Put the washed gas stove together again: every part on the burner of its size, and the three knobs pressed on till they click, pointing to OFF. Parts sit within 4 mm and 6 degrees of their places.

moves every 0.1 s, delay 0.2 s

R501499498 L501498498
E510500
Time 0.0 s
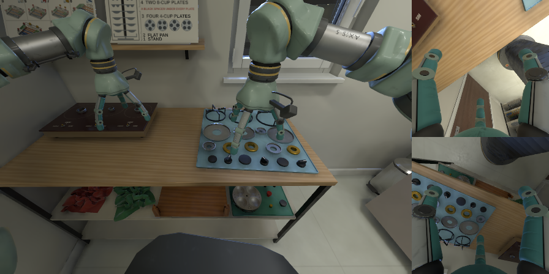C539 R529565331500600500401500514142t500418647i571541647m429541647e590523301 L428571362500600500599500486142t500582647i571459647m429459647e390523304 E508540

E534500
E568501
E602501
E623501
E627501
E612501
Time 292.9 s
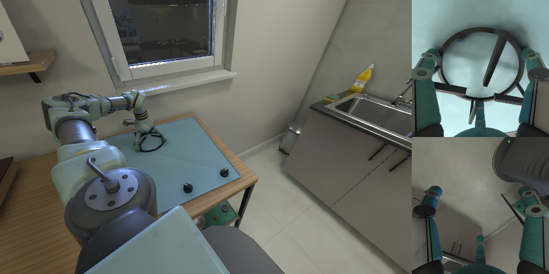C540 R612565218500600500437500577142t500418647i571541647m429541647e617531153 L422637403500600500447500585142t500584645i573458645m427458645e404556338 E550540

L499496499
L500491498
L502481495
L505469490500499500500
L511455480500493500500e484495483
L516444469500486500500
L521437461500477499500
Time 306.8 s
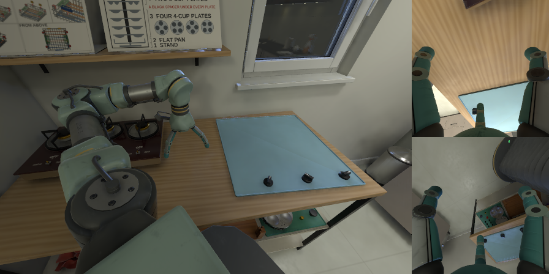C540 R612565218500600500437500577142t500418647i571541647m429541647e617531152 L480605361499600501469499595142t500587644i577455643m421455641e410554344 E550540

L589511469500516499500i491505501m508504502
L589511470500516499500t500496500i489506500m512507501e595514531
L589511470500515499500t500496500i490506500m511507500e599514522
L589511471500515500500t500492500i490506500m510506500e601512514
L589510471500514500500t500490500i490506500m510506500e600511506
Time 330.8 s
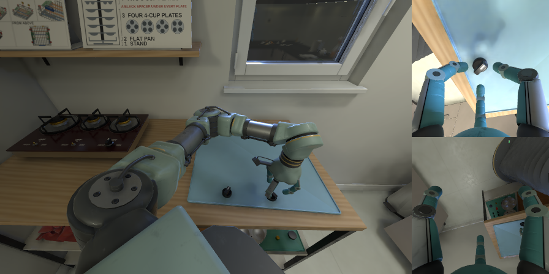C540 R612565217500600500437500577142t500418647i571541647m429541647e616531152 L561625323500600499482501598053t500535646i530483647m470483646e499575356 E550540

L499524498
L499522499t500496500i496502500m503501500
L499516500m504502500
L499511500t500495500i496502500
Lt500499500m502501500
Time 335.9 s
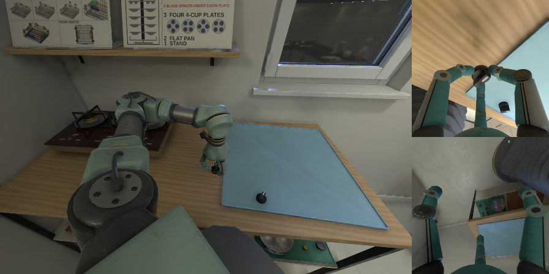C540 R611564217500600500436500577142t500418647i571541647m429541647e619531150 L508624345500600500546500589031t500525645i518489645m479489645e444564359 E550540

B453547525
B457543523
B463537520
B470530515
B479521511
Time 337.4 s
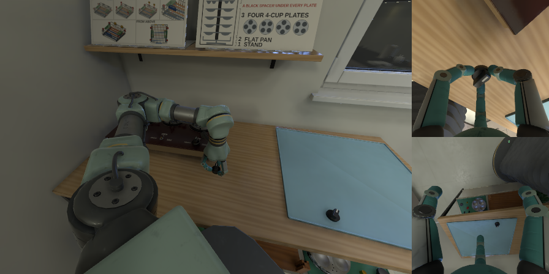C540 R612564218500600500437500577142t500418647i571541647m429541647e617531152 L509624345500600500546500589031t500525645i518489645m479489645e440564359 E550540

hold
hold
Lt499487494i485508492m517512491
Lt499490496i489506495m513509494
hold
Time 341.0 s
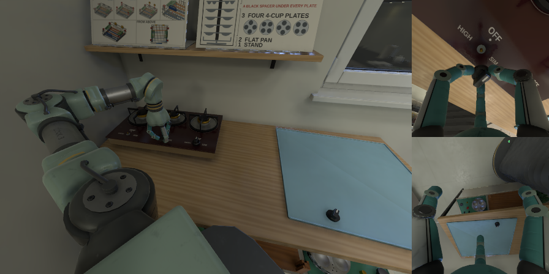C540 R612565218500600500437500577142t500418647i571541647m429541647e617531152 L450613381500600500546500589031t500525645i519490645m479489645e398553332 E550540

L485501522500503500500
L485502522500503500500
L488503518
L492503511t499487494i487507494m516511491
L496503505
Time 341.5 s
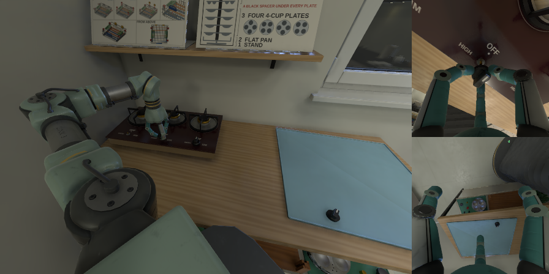C540 R612565218500600500437500577142t500418647i571541647m429541647e617531152 L446613387500600499549500587031t500525645i519490645m479489645e400552334 E550540

L498503501
L499503499
L499504499t499486494i487508493m517511491
L500504499t499486494i486508493
L500505499t499485494i486509493
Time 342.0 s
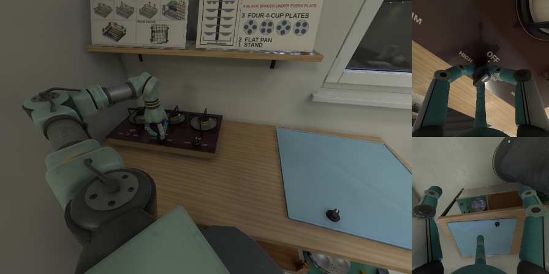C540 R612565218500600500437500577142t500418647i571541647m429541647e617531152 L444615390500600500549500587031t500525645i519490645m479489645e400553334 E550540

L500506498t499485494i485509493m518512490
L500507498t499485494
L500507499t499484493i483509491m519513489
L500505499t499484493
Lt499483493m520514489
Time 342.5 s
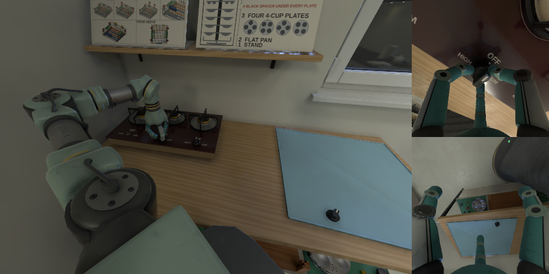C540 R612565218500600500437500577142t500418647i571541647m429541647e617531152 L444618390500600500549500587031t500525645i519490645m479488645e400553335 E550540

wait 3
L499503499t499475487i472516482m530519479
L499506499t499469481i466519473m536523470
L499508499t499468481i465520473m536523469
L499510499t499469481
L499512499t499469482i466519474
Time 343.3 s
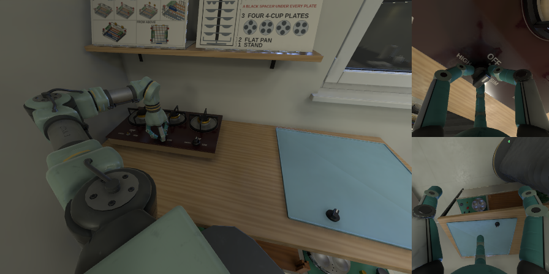C540 R612565218500600500437500577142t500418647i571541647m429541647e617531153 L444619390500600500549500587030t500524645i519490645m480488644e400553335 E550540

L499515499
L499516499i464520471m535521473
L499518499
hold
L499517499
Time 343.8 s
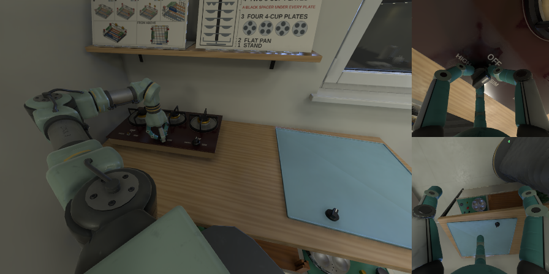C539 R612565218500600500437500577142t500418647i571541647m429541647e617531154 L444620391500600501549499587029t500523644i519490644m481488643e400553336 E550540

L499512499
L499506499
L499500499
L499495499
L499495499
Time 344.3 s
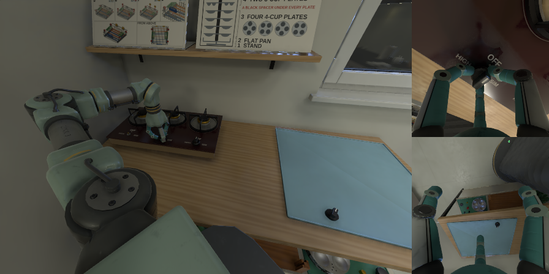C539 R612565218500600500437500577142t500418647i571541647m429541647e617531154 L444620391501600501549499587029t500523644i519490643m481487643e400553336 E550540

hold
hold
Lt500470483m536522472
hold
hold
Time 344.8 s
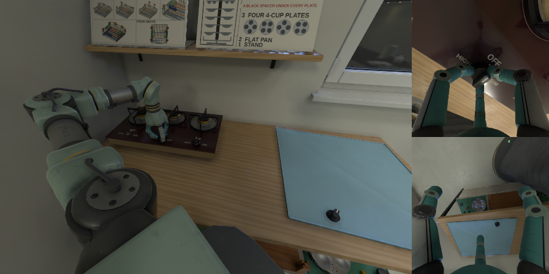C540 R612565218500600500437500577142t500418647i571541647m429541647e617531152 L444619389500600499549500587029t500523644i518490644m480487644e401553334 E550540

L500498498
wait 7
Lt500471484i466520473m535521473
Lt500485494i482511490m519511490
Lt500501500i499500500m500500501
Lt500501500i501499500m499499500
Lt500502500i502499500m498499500
Lt500502499i501499499m498499499
L500499499m499499500
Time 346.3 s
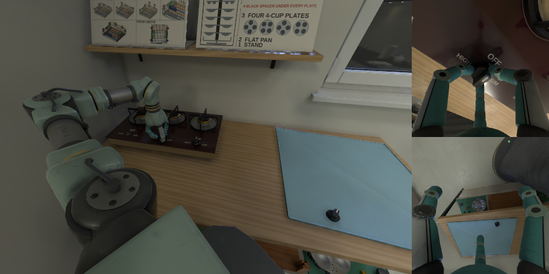C540 R612565218500600500437500577142t500418647i571541647m429541647e617531152 L444619389500600500549500587034t500526645i520489645m478487645e400552335 E550540

hold
Lt500499500
L500495499
L499489499
L501479498
L503469497
L513463492t500502501i504497502m498499501
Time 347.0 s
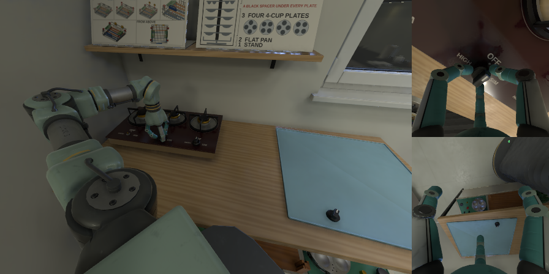C540 R612565218500600500437500577142t500418647i571541647m429541647e617531152 L444618390500600500549500587036t500527644i521488644m477485645e401552335 E550540

L527463484t500504501i505497502m497499501
L546469475t500507502i507495502m494498502
L562478467i506496501m495498501
L574487461500499500500m496498501
L579493458
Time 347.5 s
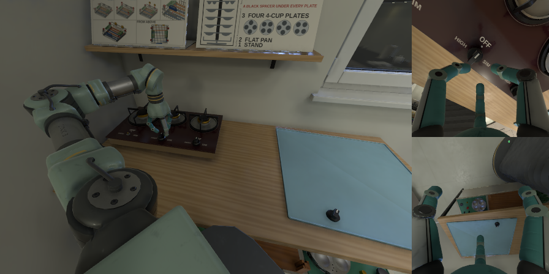C540 R612565218500600500437500577142t500418647i571541647m429541647e617531152 L453606385500600500549500587046t500532646i526485646m473484646e402551336 E550540

L581497456500498500500t500501500
L582499456
L582501456500498499500
L582504456500498499500e566514539
L581506456500498499500
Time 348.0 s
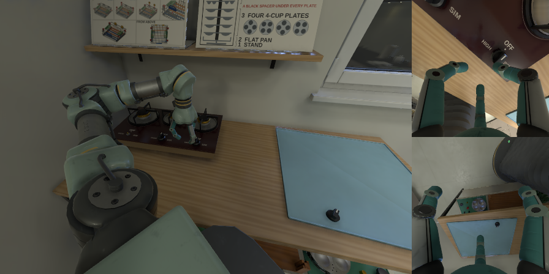C540 R612565218500600500437500577142t500418647i571541647m429541647e617531152 L482604370499600500548500588052t500534646i530483646m471483646e414554347 E550540

L581509456500497500500
L581511457
L581512457499497500500
L581513457499497499500
L581513456499497499500
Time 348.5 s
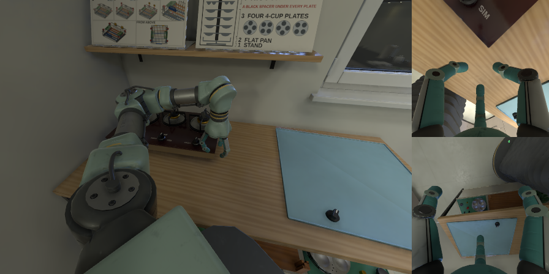C540 R612565218500600500437500577142t500418647i571541647m429541647e616531152 L513608354499600500545500589052t500534646i530483646m471483646e441561360 E550540

L581513456500497499500
L581513456
L580513457500497500500
L580513457500497499500
L580512457500497499500
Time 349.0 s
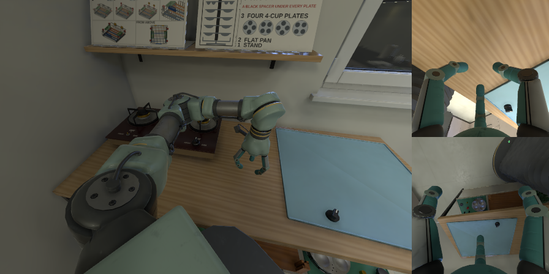C540 R612565218500600500437500577142t500418647i571541647m429541647e616531152 L543613338500600500542500591052t500535646i530483646m471483646e475567363 E550540

L580512457
L580512457501498499500
L579513458501498499500
L577513459501498499500e573499452
L573513461500498499500
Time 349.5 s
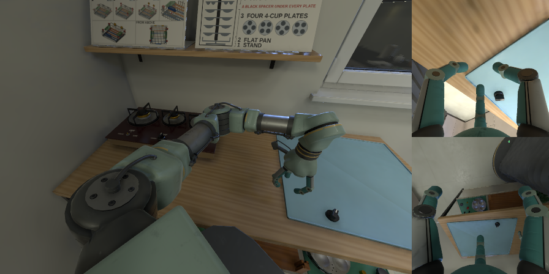C540 R611565217500600500437500577142t500418647i571541647m429541647e616531152 L573618323499600500539501592052t500535646i530483646m471483647e508571353 E550540

L565512465500498499500
L556511470
L544509477
L533506483500499499500
L522504489
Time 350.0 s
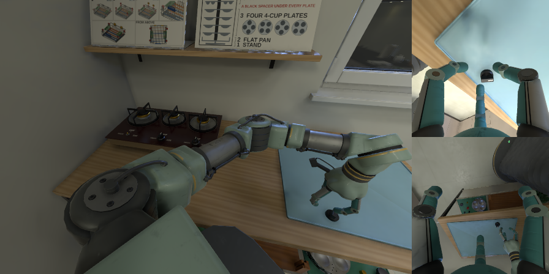C540 R611565218500600500437500577142t500418647i571541647m429541647e615531152 L599623309499600500537500593052t500535646i530483646m471483647e532570335 E550540

L512502493
L506500496
hold
hold
hold
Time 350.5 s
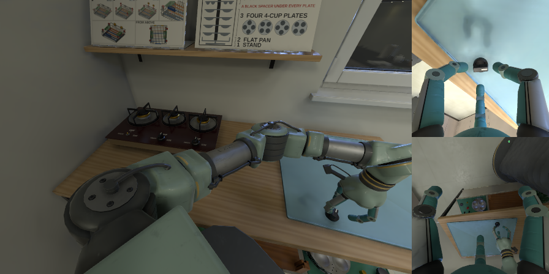C540 R611565218500600500437500577142t500418647i571541647m429541647e616531153 L607625305500600500536500593052t500535646i530483646m471483647e540570326 E550540

hold
hold
hold
L497499501
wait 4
L498502500
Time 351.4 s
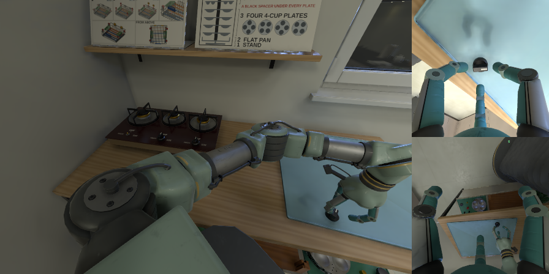C540 R611565218500600500437500577142t500418647i571541647m429541647e616531153 L607625305500600500536500593052t500535646i530483646m471483647e540570326 E550540

L498507500
L498515500e502505497
L498521500
L498523500
L498522499t500496500i497502500m503502500
L498516499m504503500
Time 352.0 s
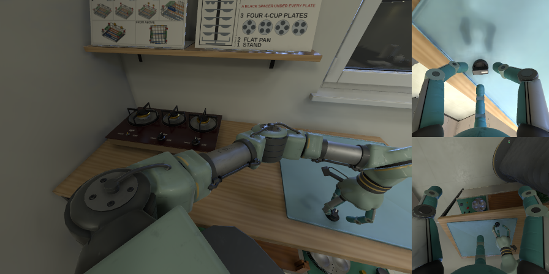C540 R611565218500600500437500577142t500418647i571541647m429541647e616531153 L607629305500600500536500593052t500535646i530483646m471483647e540571326 E550540

L498510499t500495500i496502500
L498505500t500498499m503502499
Lt500492498i490506497m511506497
Lt500497499i497502499m504502499
Lt500493498i491505497m509505497
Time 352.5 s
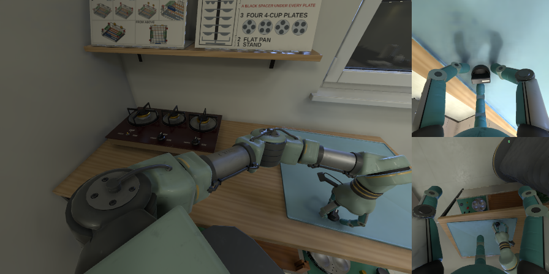C540 R611565218500600500437500577142t500418647i571541647m429541647e616531153 L607635305500600500536500593044t500530646i526485646m474485646e539575326 E550540

Lt500501501i501499501m499500501
Lt500494499i492505498m508505497
Lt500487495i484509493m517510492
Lt500483493i479512489m522513488
hold
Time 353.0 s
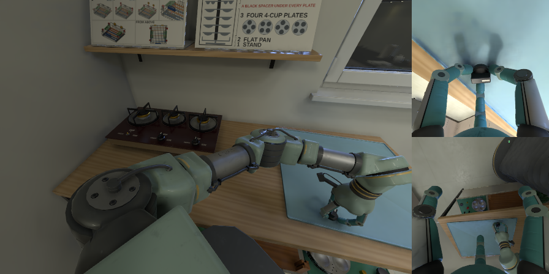C540 R611565218500600500437500577142t500418647i571541647m429541647e616531153 L607635305500600500536500593033t500526646i521488645m480488645e539575326 E550540

Lt500484493
Lm520512489
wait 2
L498495500
L496490501
L487483505
L475479510
L456477519
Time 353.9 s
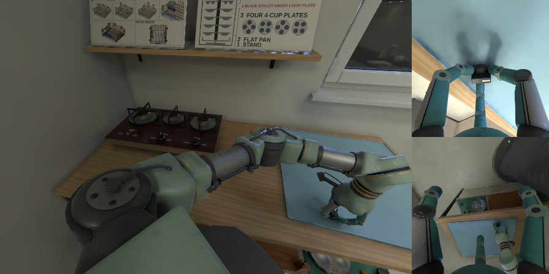C540 R611565218500600500437500577142t500418647i571541647m429541647e615531153 L607634305500600500536500593031t500525645i520489645m481488645e539575326 E550540

L440477527500499500500
L426479533500498501500
L419481535500497501500m519513489
L416482536500496501500
L415483536499495501500
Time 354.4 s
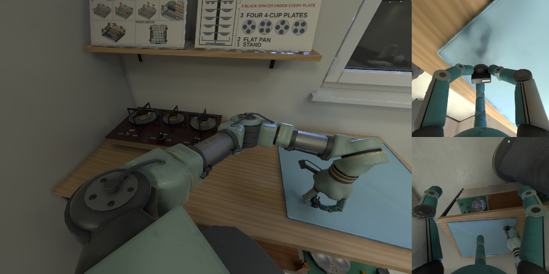C540 R611565218500600500437500577142t500418647i571541647m429541647e616531153 L589626313500600500535500594031t500525645i520489645m481488645e527572340 E550540

L415483537499494501500e423495539
L415483537499493501500e418496534
L415483537500493501500
L415483537500493500500
L415483537500492500500
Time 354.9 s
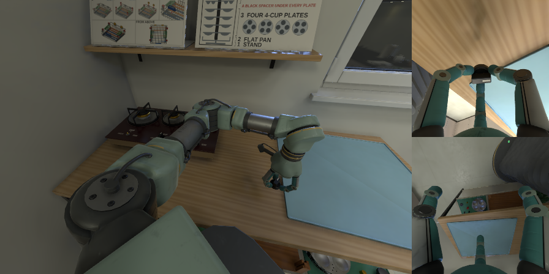C540 R611565217500600500437500577142t500418647i571541647m429541647e616531152 L558620327500600500528500596031t500525645i519489645m480489645e499569358 E550540

L415483536500492500500
L416483536500491501500
L416483536500491501500
L416483536500490501500
L416483536500490501500
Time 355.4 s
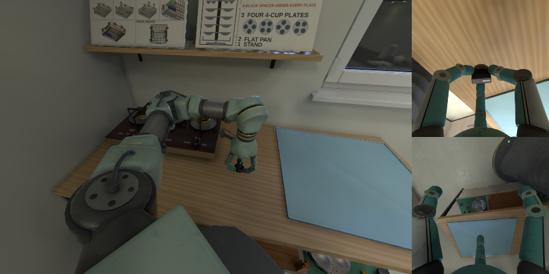C540 R612565217500600500437500577142t500418647i571541647m429541647e616531152 L527614341500600500518500598031t500525645i519489645m480489645e464565364 E550540

L416482536500490500500
L416483536500490500500
L416484536500491500500
L416486536500491501500
L415488536501491501500
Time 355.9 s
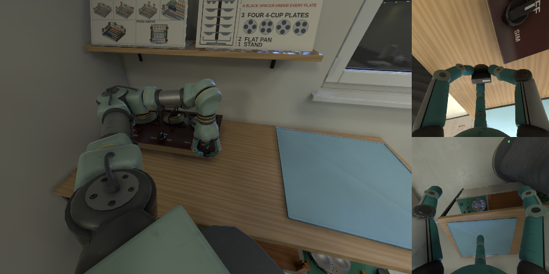C540 R612565218500600500437500577142t500418647i571541647m429541647e616531152 L496608355500600499505500600031t500525645i519489645m480489645e429558356 E550540

L415490536500490501500
L415492537501491501500
L415493536500491500500e460487459
L415494537501492500500e467490463
L415495536501492500500e474491468
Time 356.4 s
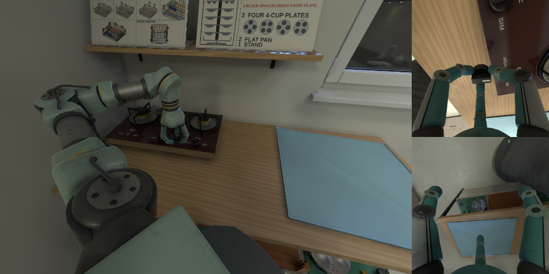C540 R612565218500600500437500577142t500418647i571541647m429541647e617531152 L465605370500600499493501600031t500525645i519489645m480489645e405552339 E550540

L416498536501492501500e480493474
L417502535500493501500e487494482
L421508533500494501500
L427513530500495501500
L437517526501496501500i482510490m519514488
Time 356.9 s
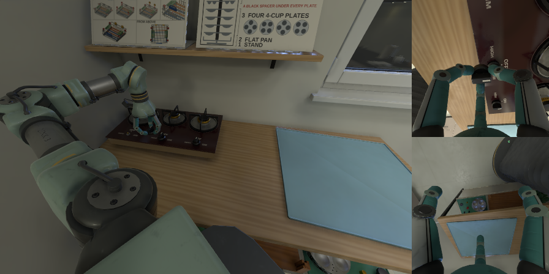C540 R612565218500600500437500577142t500418647i571541647m429541647e617531153 L434604384500600499483501599031t500525645i519489645m480489645e394549327 E550540

L447518521501496501500
L459515516
L470512511
L481507507501499500500
L490503504
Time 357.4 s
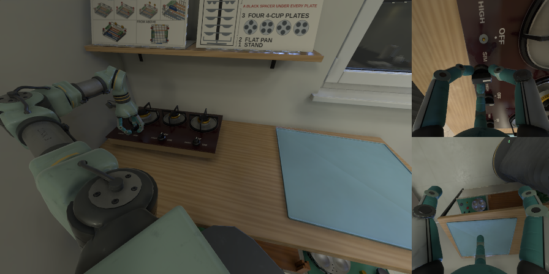C540 R612565218500600500437500577142t500418647i571541647m429541647e617531152 L412611393500600499478501598031t500525645i519489645m480490645e394548325 E550540

hold
L498499500
hold
hold
Li483511491m520513489
hold
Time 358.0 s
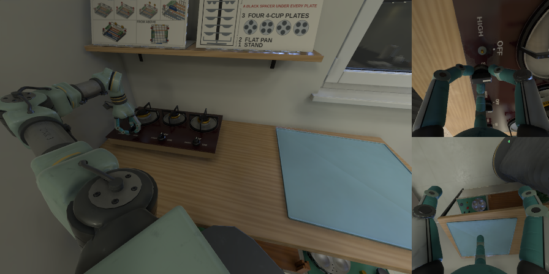C540 R612565218500600500437500577142t500418647i571541647m429541647e617531152 L409613395500600500478500597031t500525645i519489645m480490645e394549326 E550540

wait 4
L500498498
L501498497
L502498497
hold
hold
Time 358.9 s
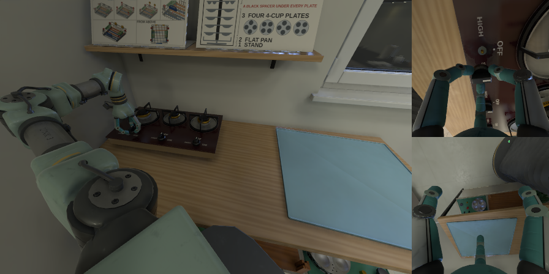C540 R612565218500600500437500577142t500418647i571541647m429541647e617531152 L409613395500600500478500597031t500525645i519489645m480489645e394549326 E550540

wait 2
L495498500t499483492i483511491m519513489
L490499502
L482500505e502505503
L476502507
L477503507
